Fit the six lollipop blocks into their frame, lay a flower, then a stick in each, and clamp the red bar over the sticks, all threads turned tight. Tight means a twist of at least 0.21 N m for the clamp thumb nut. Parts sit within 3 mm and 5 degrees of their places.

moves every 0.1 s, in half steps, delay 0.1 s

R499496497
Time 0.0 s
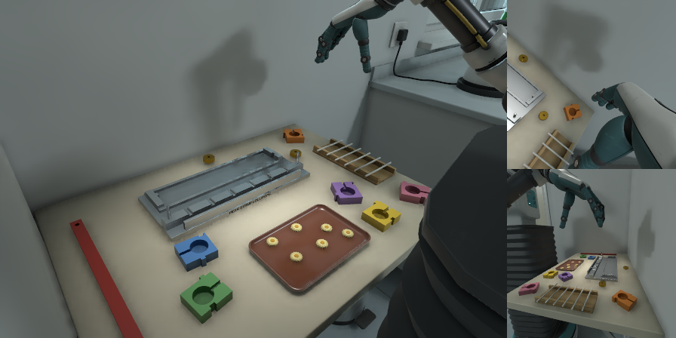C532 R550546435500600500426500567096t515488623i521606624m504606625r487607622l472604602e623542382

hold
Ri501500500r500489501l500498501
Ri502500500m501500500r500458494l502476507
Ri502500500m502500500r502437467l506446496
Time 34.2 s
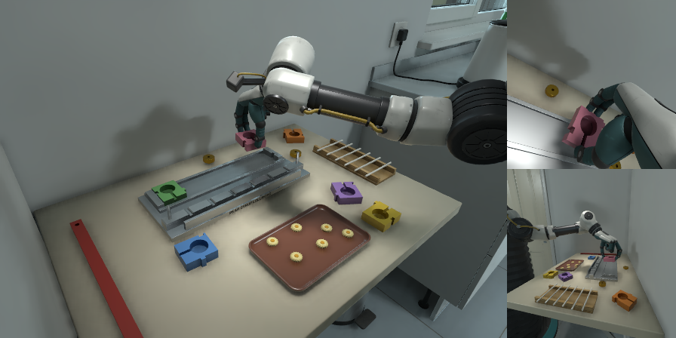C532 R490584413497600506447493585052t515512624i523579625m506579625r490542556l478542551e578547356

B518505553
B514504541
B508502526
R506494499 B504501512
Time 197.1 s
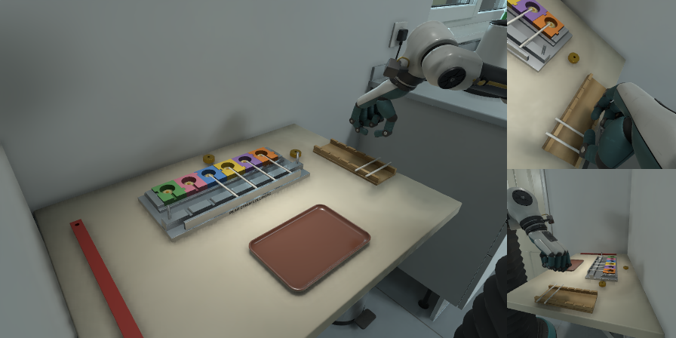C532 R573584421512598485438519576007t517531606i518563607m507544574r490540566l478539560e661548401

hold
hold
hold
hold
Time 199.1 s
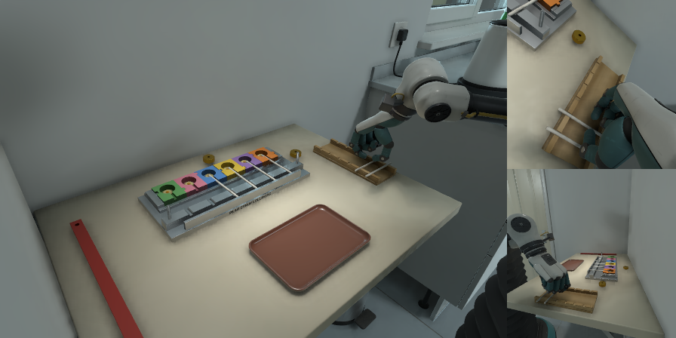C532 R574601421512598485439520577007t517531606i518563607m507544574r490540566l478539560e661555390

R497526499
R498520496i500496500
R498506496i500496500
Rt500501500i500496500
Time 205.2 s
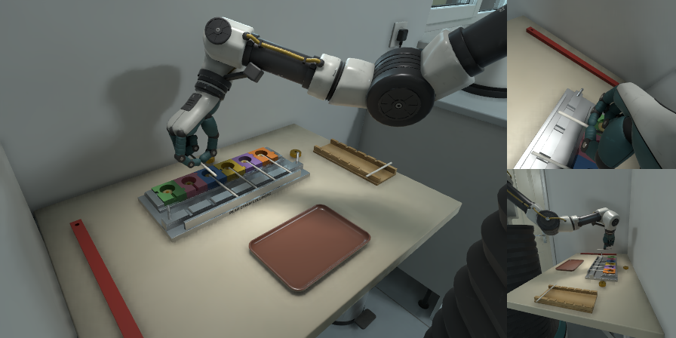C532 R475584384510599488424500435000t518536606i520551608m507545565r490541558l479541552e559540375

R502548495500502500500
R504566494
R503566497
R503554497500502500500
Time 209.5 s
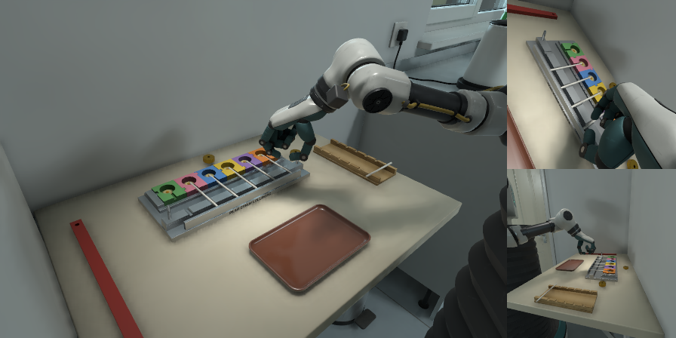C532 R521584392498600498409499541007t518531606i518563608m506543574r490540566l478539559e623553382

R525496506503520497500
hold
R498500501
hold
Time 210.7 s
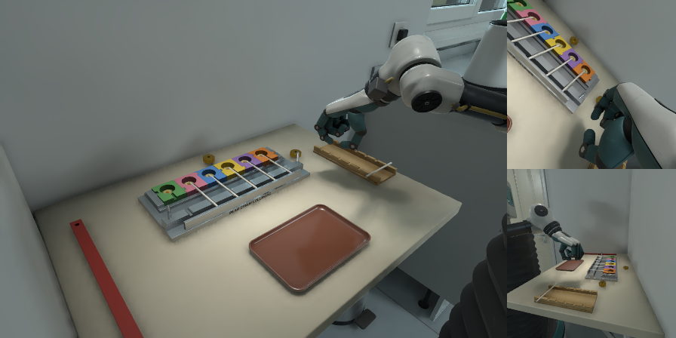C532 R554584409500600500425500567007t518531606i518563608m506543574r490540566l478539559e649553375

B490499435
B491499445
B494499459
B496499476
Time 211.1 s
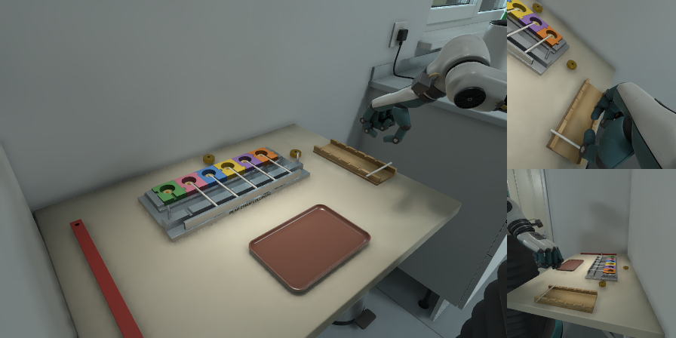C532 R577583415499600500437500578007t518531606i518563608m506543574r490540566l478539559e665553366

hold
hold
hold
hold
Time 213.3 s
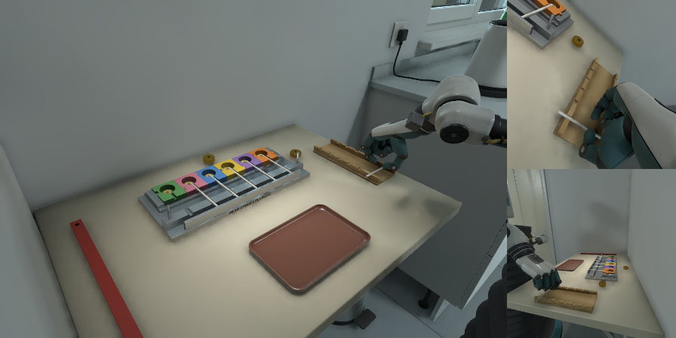C532 R578601416500600500438500578007t518531606i518563608m506543574r490540566l478539559e661559354

R501524499
R501520499i501495500
Ri500495500
Rt500501500i500495500
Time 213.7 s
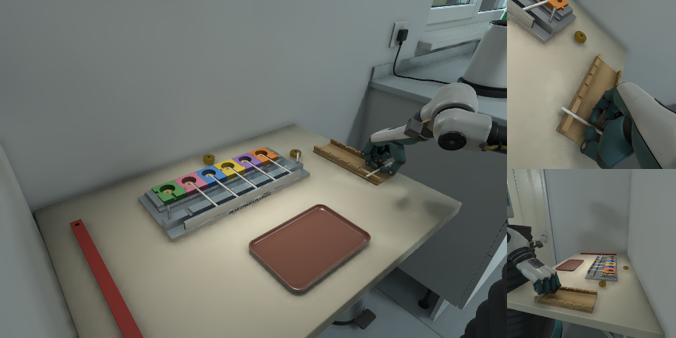C532 R578605416500600500438500578000t518536606i519557608m506543574r490540566l478539559e661559353

Rt500496500i500495499
Rt500499500i500498499
Rt501503499i501497498m500500498r500500498l501500498
Rt500504500i500498500m500500501r500500501l501500500
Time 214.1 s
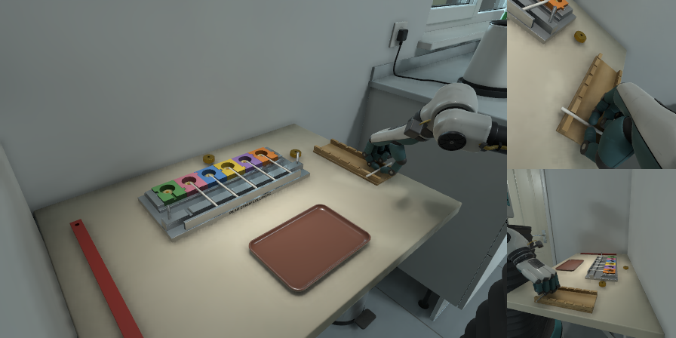C532 R578605416500600500438500578000t518536606i519553607m506543573r490540565l478539559e661559353

Rt500504500m500500501r500500501
Rt499500500m500500501r500500501
Rt500502498i500497497m500500498r500500497l500501498
R499496499i501497497m500500497l500500497
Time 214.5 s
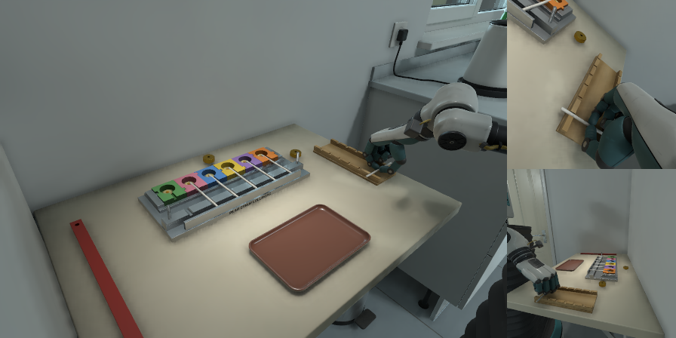C532 R578605416500600500438500578000t517537606i519552608m506543573r490540565l479539559e661559353

R499488499t501504499i501496498m500500497r500500497
R499466499m500500497r500500497l501500498
R496444498500498500500m500500497r500500497l501501498
R486432502499490501500m500500497r500500497l501501498
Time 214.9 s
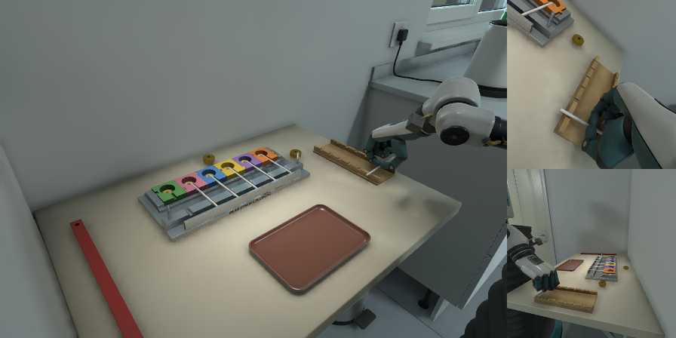C532 R578599416500600500437500578000t518538606i519552608m506543569r490540561l479540555e662558356

R474428507499480501500m500500497r500500497l500500498
R458438514497466503500
R441452519496454504500m500501497r500501498l500501498
R427466524493442504500
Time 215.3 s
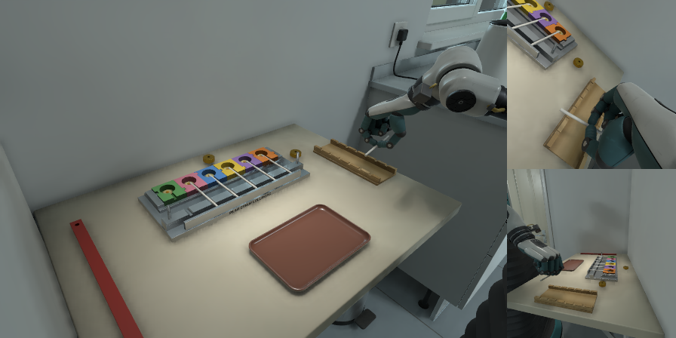C532 R570587418498600498422500562000t518538606i519552608m506544566r490540559l479540553e660554369

R420478525493436504500
R414488527490430504500r500501499
R410492529490428504500
R411494527490430504500
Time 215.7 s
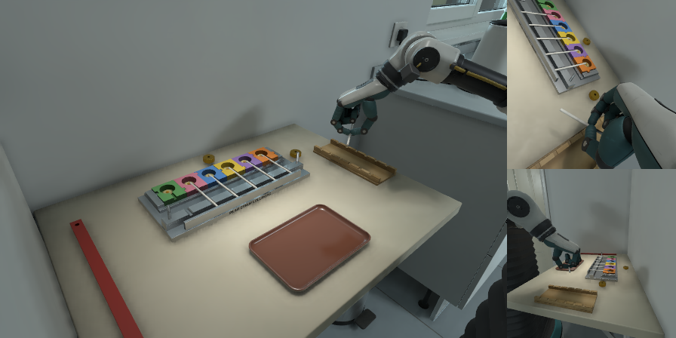C532 R553584424499600491402501519000t518538606i519552608m506544565r490542558l479541552e642551381

R417496525491434502500
R427496521493442501500
R440494517496452501500
R461496508497468500500
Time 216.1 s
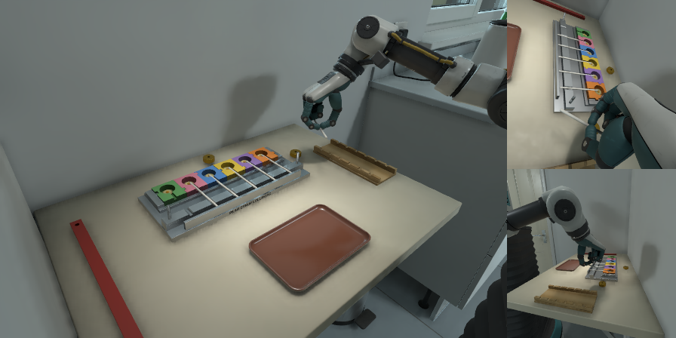C532 R538584429503599485403500477000t518538606i519552608m506544565r490542557l479541552e614544387

R484496501500484500500
R500496497500496500500
hold
hold
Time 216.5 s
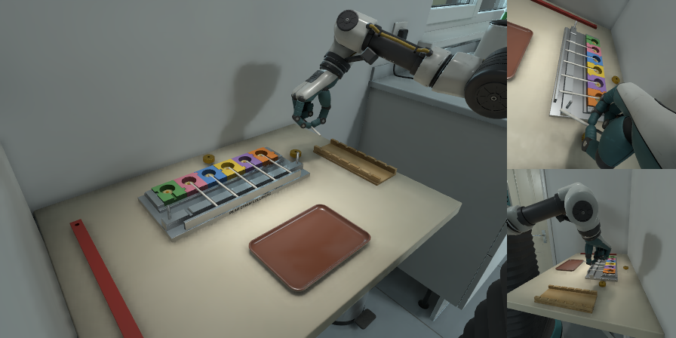C532 R536584429505599484405500470000t518538606i519552608m506544565r490542557l479541552e609541388

R500498497 B502501505
B505505517
B510511534
B515517550
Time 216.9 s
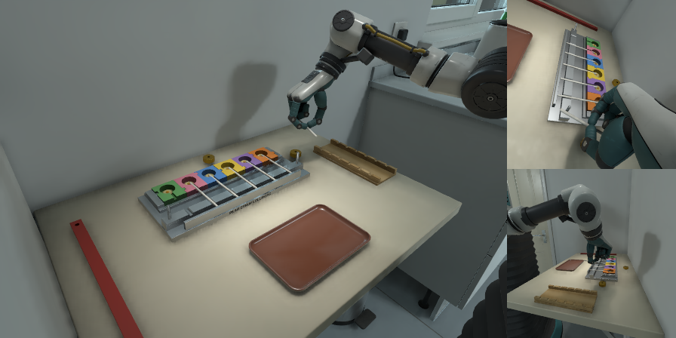C532 R528584425505599484406499466000t518538606i519552608m506544565r490542557l479541552e602541387

B520521562
B522524570
B522525573
B521524569
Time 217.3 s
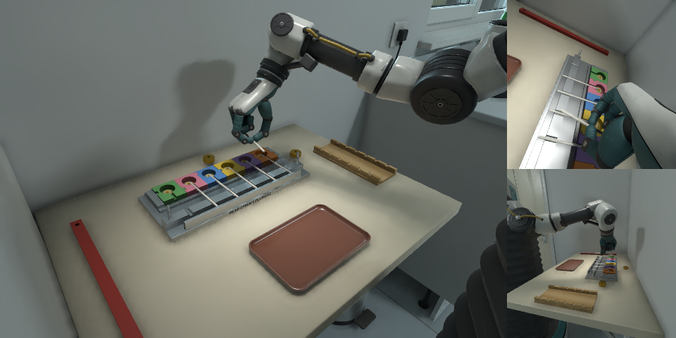C532 R491584401508599486414500449000t518538606i519552608m506544565r490542557l479541552e573541378

B519521563
B516517553
B511512537
B506506520
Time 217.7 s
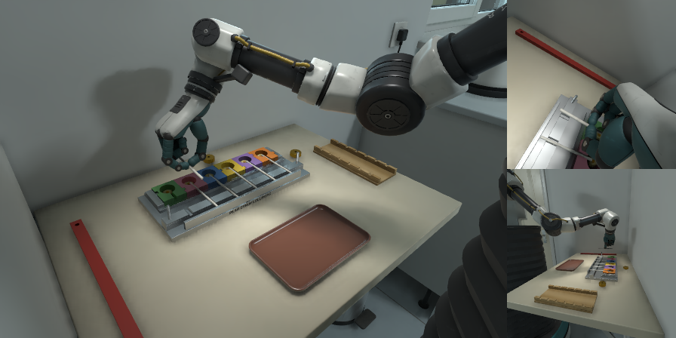C532 R467584377510599488423500436000t518538606i519552608m506544565r490542557l479541552e551541368

hold
hold
hold
hold
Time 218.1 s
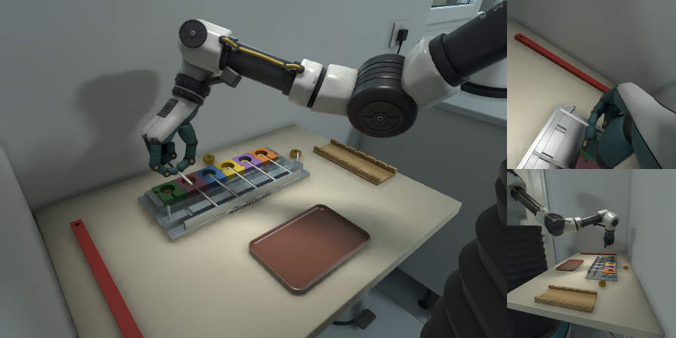C532 R467584376510599487424500436000t518538606i519552608m506544565r490542557l479541552e550541367

hold
hold
hold
Rt501502499i501495497r499501500
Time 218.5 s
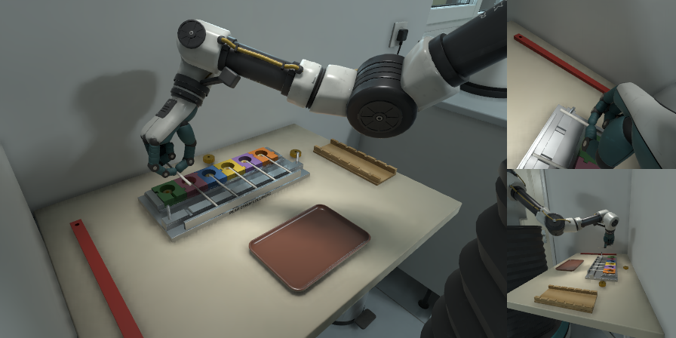C532 R466584375510599487424500435000t518538606i519552608m506544565r490542557l479541552e550541366

hold
hold
R501522497
R501548496500498500500
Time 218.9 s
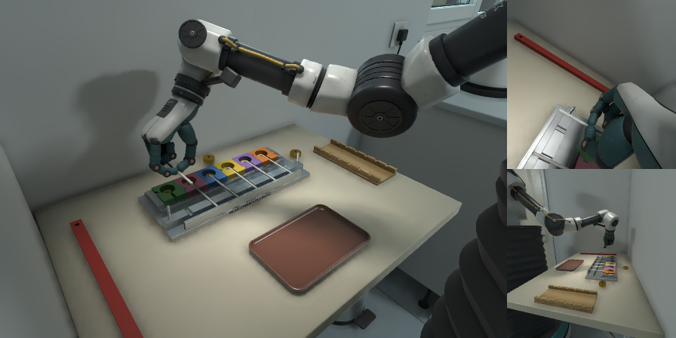C532 R466586376510599488424500436000t518537607i520551608m506544565r490542558l479541552e550541366

R501568496t500504498
R501568497
R503558497
R502536499501498502500
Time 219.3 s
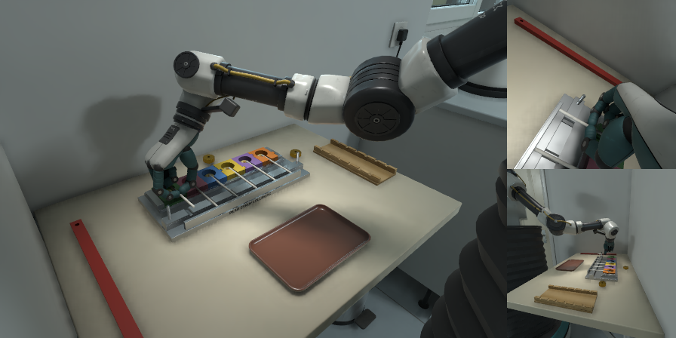C532 R466600375511599487424500435000t518537606i520551608m506544565r490542558l479541552e547541363

R501516497
hold
R503498497
hold
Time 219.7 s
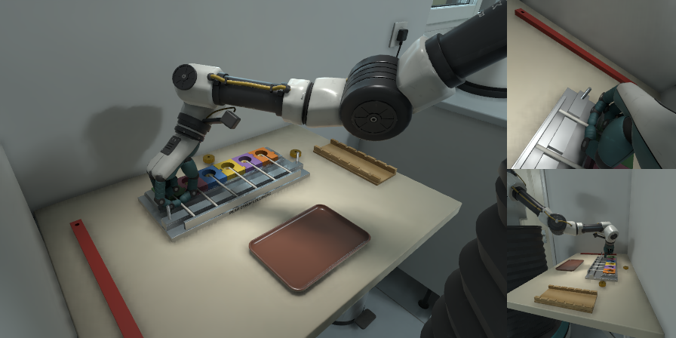C532 R466602375510599487425499434000t518537606i520551608m506544565r490542558l479541552e546541363

Rt500503499i500496498
Rt500501499i500499499
R501498497t500499500i500501500
Rt500496500i500503500
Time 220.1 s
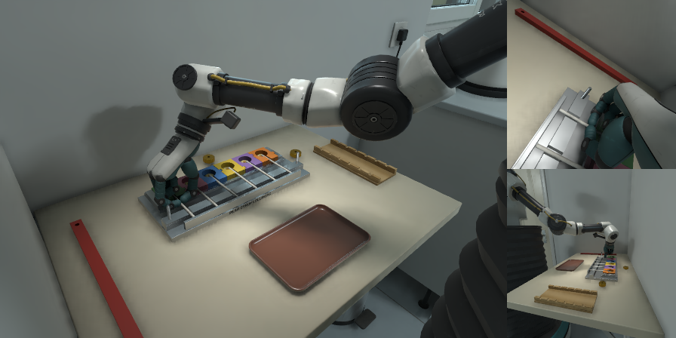C532 R466603376510599487425499434000t518537606i520552608m506544565r490542558l479541552e546540363

R501496497t500494500i500506500
R501492497t500492501i499510500m500499504r500498503l500499503
R503484497t500497500m500500506r500498504
R504472499i499505500m500500506r501498504
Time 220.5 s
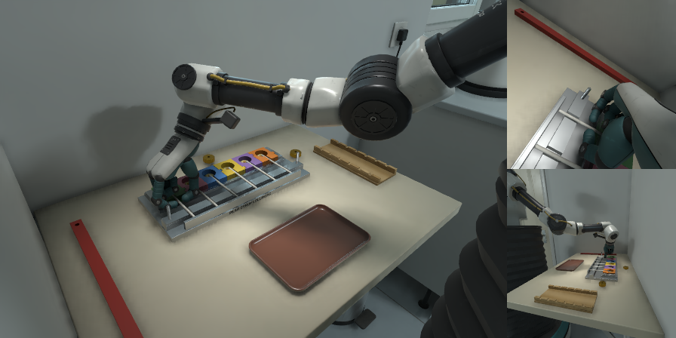C532 R466602375510599487425499434008t518530607i519561608m506543568r490541560l478540554e546541363

R504458499i499502500m500500505r501498503l500500502
R502440499m500500504r500499503
R501434497i499500500l500500502
R501452497r500501503l501499503
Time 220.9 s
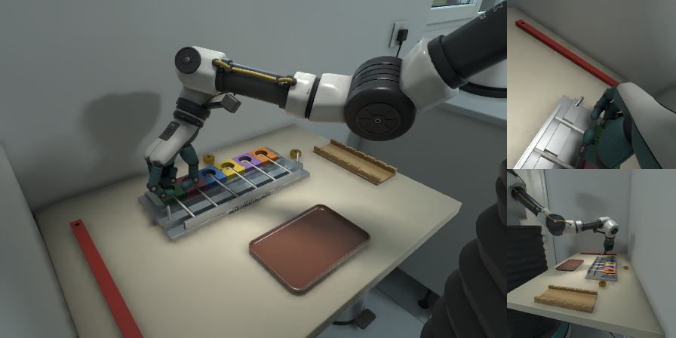C532 R466591376510599488425499434007t518531606i518563608m506544574r490539564l478540557e549541365

Rr500501502
Rt499500500
Rl500500501
hold
hold
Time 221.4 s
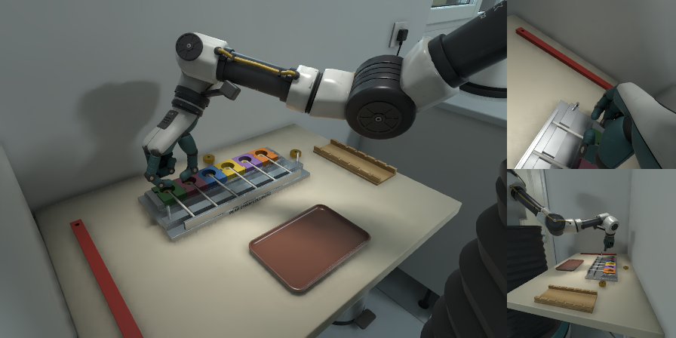C532 R466589375510599487425499434007t517531606i518563608m506544574r490540566l479539559e549541365

R504496499
R506496498
hold
hold
hold
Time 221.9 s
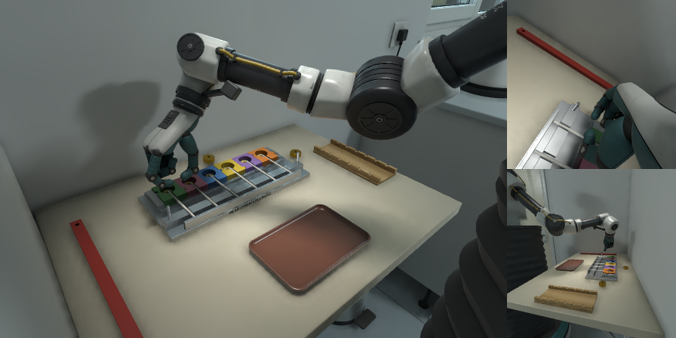C532 R466589375510599487425499434007t517531606i518563608m506544574r490540566l479539559e549541366

hold
Rt501497505i500503505m500500505
Rt501486514i499516515m499505523
Rt501474518i500531517m497528544
Rt500465512i506536509m498551543
Rt499473503i505522501m499549525
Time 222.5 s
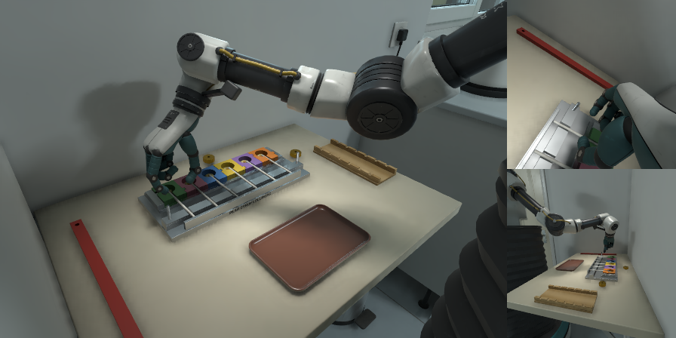C532 R466589376510599487425499434047t518511623i517588626m503558611r490540566l479539559e549541366

Rt497484498i505508499m503532506
Rt497492498i503504499m503518500
Rt498496499m502510500
hold
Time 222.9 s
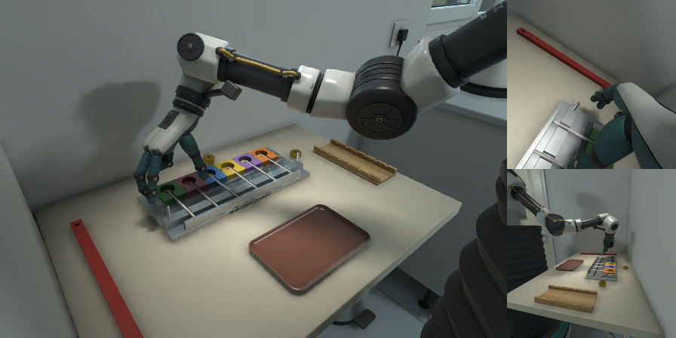C532 R466589375510599487425499434096t515488623i524605625m506604625r490540566l479539559e549541366

R501494497t500506501i500496501m500496500
R497480484502500499500t500517501i500485501m500488500
R491462467503502501500i500485501m500488500
R477464434506502504500t500513500i500489500m500488500
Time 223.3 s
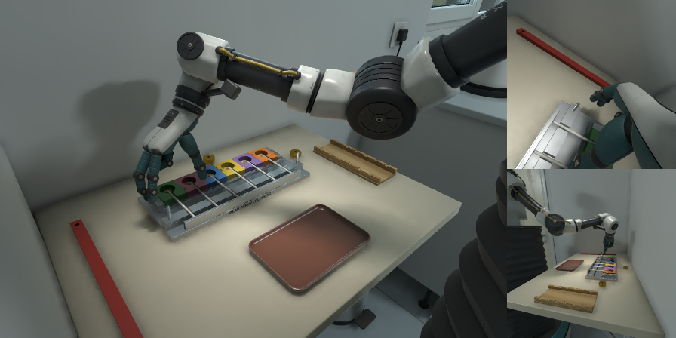C532 R465587374510599488425500434082t515499624i524595626m506598625r490540566l479539559e549542364

R465480402508502506500t500513500i500489500m500488500
R456492382509502507500t500515500i500489500m500488500
R454498376509502507500t500514500i500489500m500488500
R457504384509502507500t500510500i500488500m500488500
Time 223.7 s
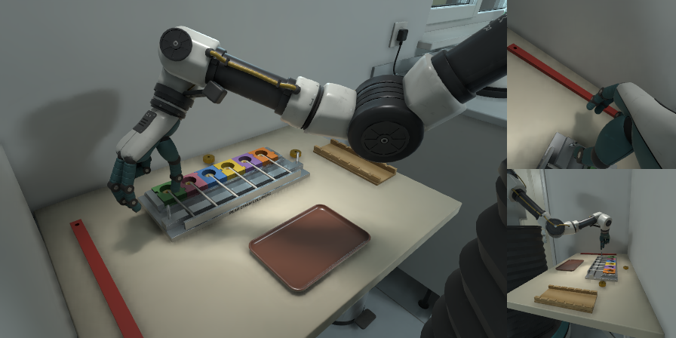C532 R458584354506600493423500436051t515516624i524581626m506583625r490540566l479539559e545547347

R460512393509502507500t500503500i500495500m500488500
R467530408509502507500t500501500i500494500m500495500
R473544423506502506500t500502500m500496500
R485556452t500499500i500498500m500499500
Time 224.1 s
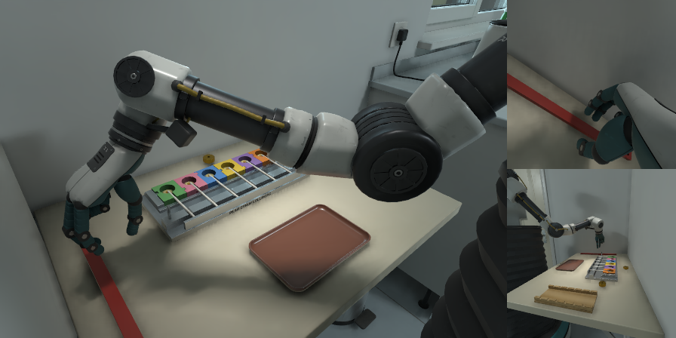C532 R449589334501600499423500437035t515522624i524571626m506571625r490540566l479539559e542547331

R492556477t500505499i499497499m500496499r500500498l500500499
R500540494t500501500i500498500m500499500r500501500l501500500
R501514497501500502500t500505499i500497499m500498499r500500499l500500499
Rt500500501i500501500m500501500r500500501l500500501
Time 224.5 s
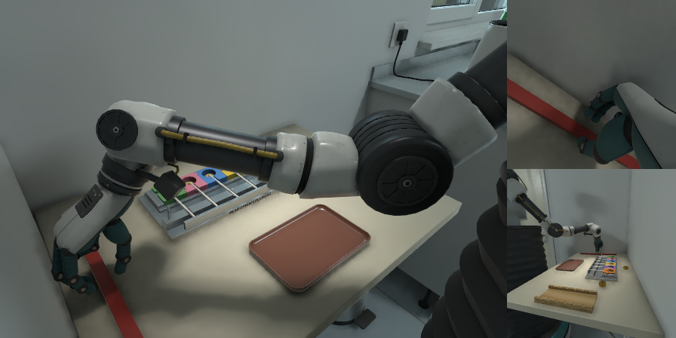C532 R447599330501600500422500437029t515524624i524568625m506568625r490540565l479539559e541547329

hold
R502498499t500501501i500498501m500498501
R503510501t500505500m500496501
R503526503t500506500i500495500m500495500
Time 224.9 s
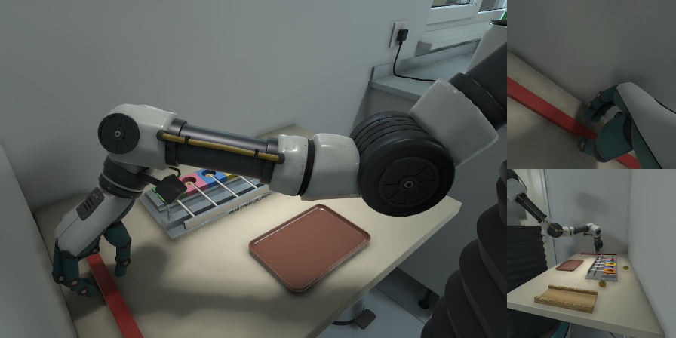C532 R447599330500600500422500437027t515526625i524568626m506568625r490540566l479539560e541547329

R503524503t500506500i500493500m500494500
R503510501t500505500i500494500m500494500
Rt500501500i500498500m500499500
R503498497t500509497i499497498m500497498r500500499l500500499
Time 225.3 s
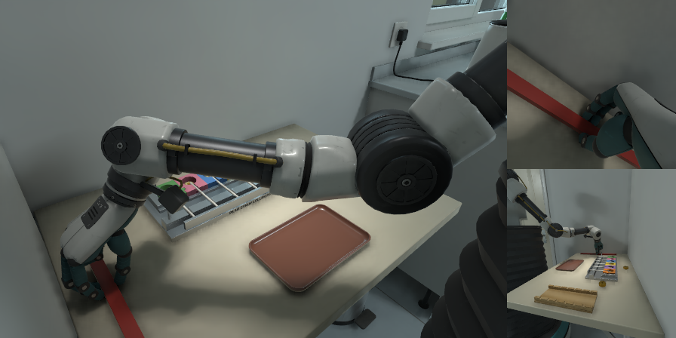C532 R448603330500600500422500437017t515530625i524562626m506562626r490540566l479539560e541547329

Rt501519493i499493497m500494496r500500497l501500497
Rt502525490i498489496m499490495
Ri498488496m499489495r500500497l501501497
Rt502522492r500500497l501500497
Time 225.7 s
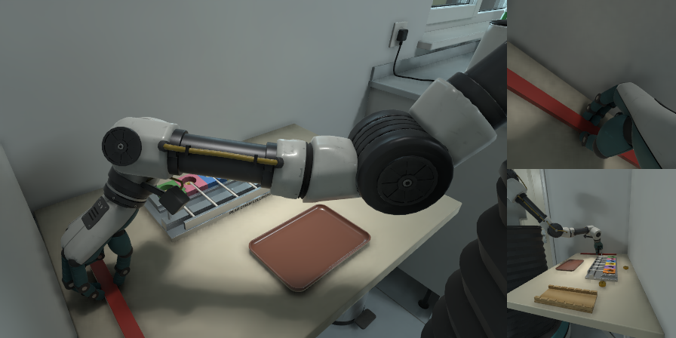C532 R448603330500600500422500437015t515533624i523562625m506563625r490540563l479539557e541547329

Rr500500497l500500498
R501494497t503522492r500500497l500500498
R501476497
R502454499r500501497l500501498
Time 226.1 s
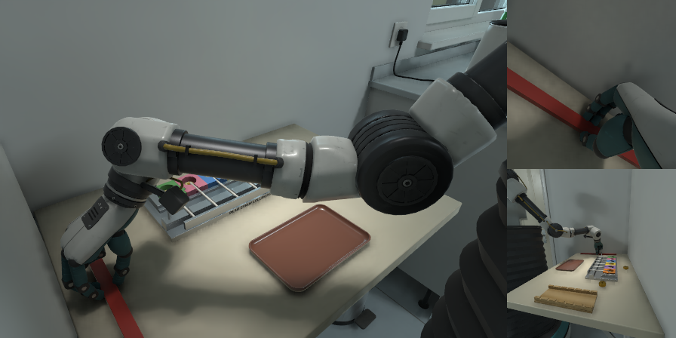C532 R448603330500600500422500437015t515533624i523562625m506562625r490540560l479540554e541547329

R506436506500506500500
R514428514502514499500
R527434529502524499500r499501499l500501498
R538448542500534500500
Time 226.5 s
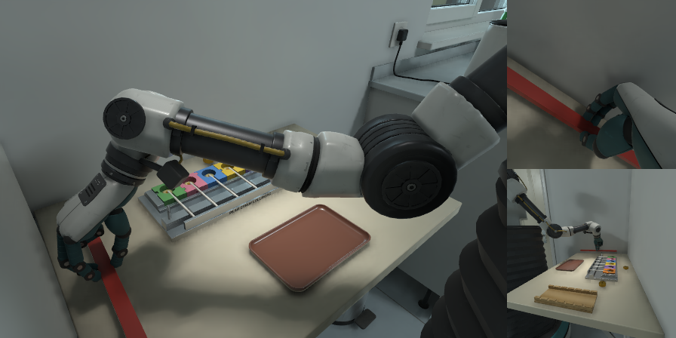C532 R449591332500600501418500442015t515533624i523562625m506562625r490541557l479541552e545550329

R547464555501542502500
R552474564501550502500r500501499
R559484570502554499500
R559490572502556499500
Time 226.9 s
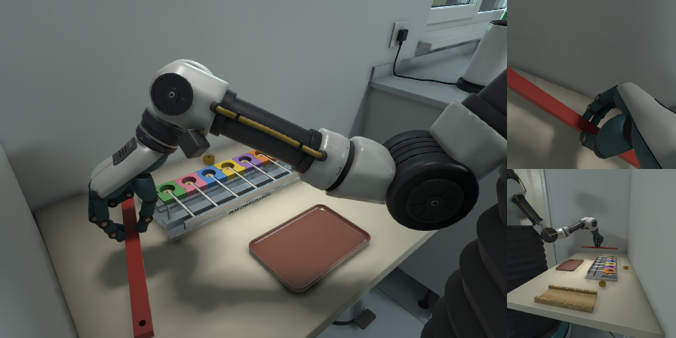C532 R459584345499600501404499471015t515533624i523562625m506562625r490542556l478541551e557557333

R560494574502558499500
R563496575502560499500
R563498577502560499500
R563498577502560499500
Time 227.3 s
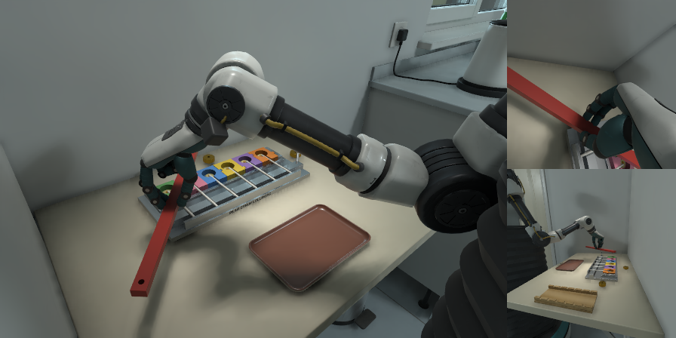C532 R472584361500600502401500512015t515533624i523562625m506562625r490542556l478541551e570561339

R563498575502560499500
R563496575502562499500
R563496575501560497500
R560496574501558497500
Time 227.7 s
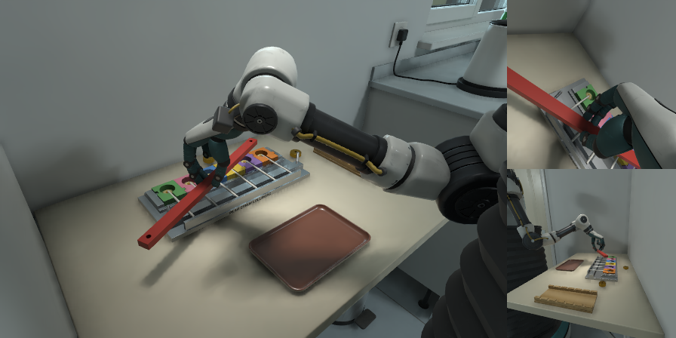C532 R485584377501600502415499553015t515533624i523562625m506562625r490542556l478541551e579562347

R552500562502550499500
R538504546502538499500
R521502524501520497500
R507500508501508497500
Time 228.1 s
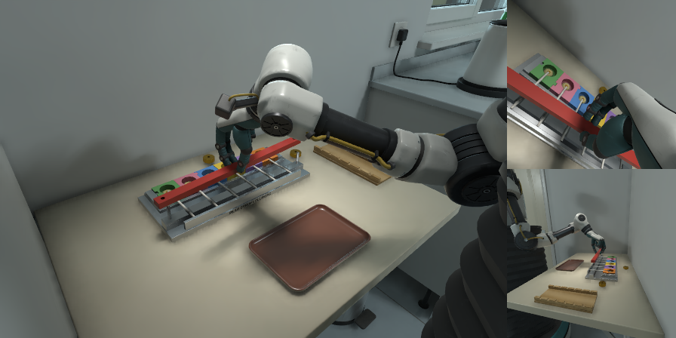C532 R494585389502600502436500577015t515533624i523562625m506562625r490542556l478541551e584561353

hold
hold
hold
hold
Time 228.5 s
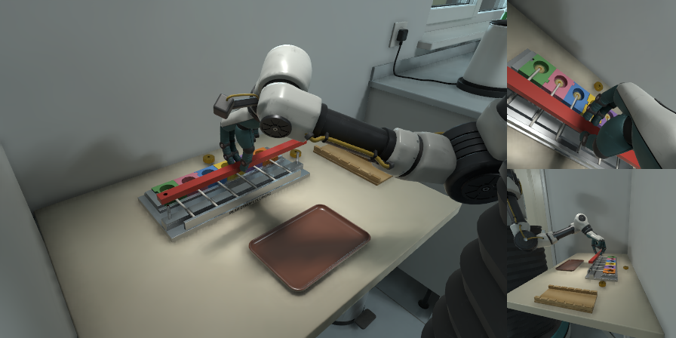C532 R495585390503600502437500578015t515533624i523562625m506562625r490542556l478541551e584561353

hold
hold
R499496496
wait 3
R505504496499498503500
R511510494497496503500
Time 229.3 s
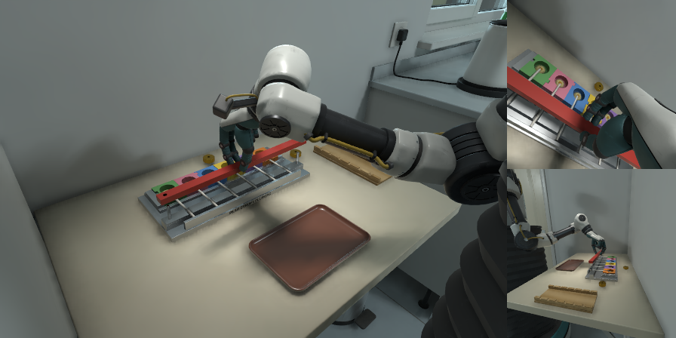C532 R494585389503600502437500578015t515533624i523562625m506562625r490542556l478541551e584561353

R509510495499496503500
R501504497t501522492i499487496r500501500
R497504497
R497502497500502500500
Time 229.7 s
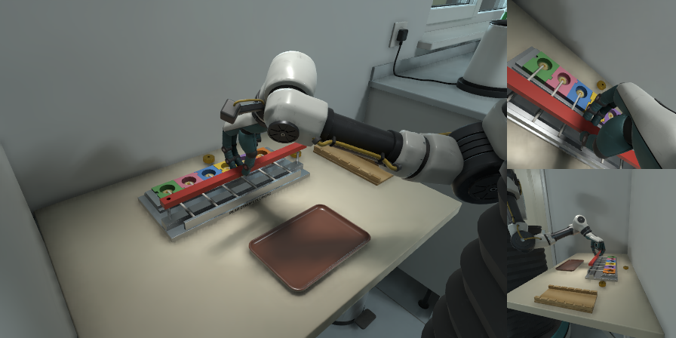C532 R496587389501600501435500576015t515533624i524562625m506562625r490543556l478541551e586561353

R497500499
R499500498
hold
R503498497
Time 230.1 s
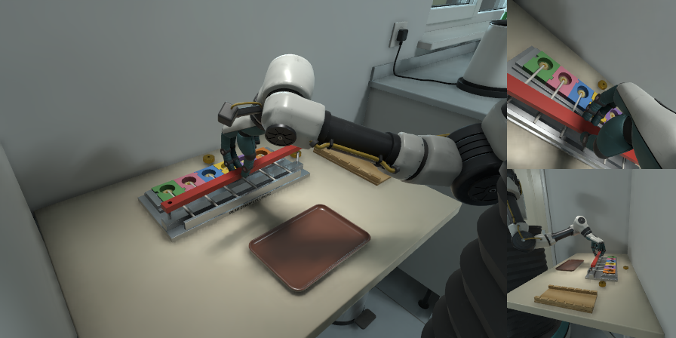C532 R495588389501600501436500577014t514532624i524561625m506562625r490543556l478541551e586562352

hold
R501498497t503522492
R499500498502500499500
R499502498
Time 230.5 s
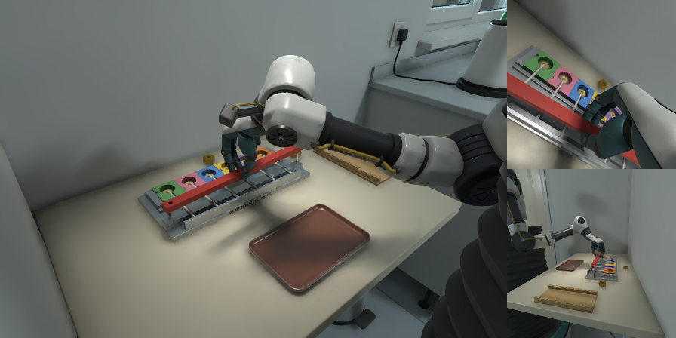C532 R495588389501600501436500577014t514532624i524561625m506562625r490543556l478541551e586562352

R499500498501500497500
hold
hold
R504502501497502503500
